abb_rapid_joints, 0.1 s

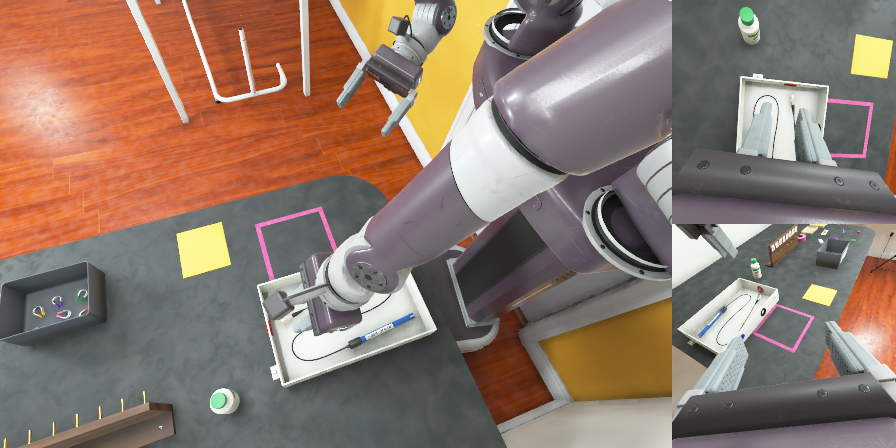R joints 40 31 49 126 -72 -69 146, 328 -156 228, 65 61 -45, 71 -70 9, 94. L joints 2 11 63 84 137 2 49, 481 197 188, 41 -1 -91, 12 -99 6, 30. Torso joints 837. Camera 471 335 722, -10 -47 -88, -99 13 4
T_ROB_R: MoveAbsJ [40.4,31.0,49.3,125.5,-71.8,-68.8,146.4], vmax, fine, tool0;
T_ROB_R: g_MoveTo 94.0;
T_ROB_L: MoveAbsJ [2.0,10.5,62.8,84.0,136.8,2.1,49.0], vmax, fine, tool0;
T_ROB_L: g_MoveTo 30.0;
Set_torso [836.9];

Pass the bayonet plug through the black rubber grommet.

T_ROB_R: MoveAbsJ [40.4,31.1,49.3,125.5,-71.9,-68.8,146.4], vmax, fine, tool0;
T_ROB_L: MoveAbsJ [-5.6,-0.9,95.7,54.0,137.3,-9.8,56.7], vmax, fine, tool0;
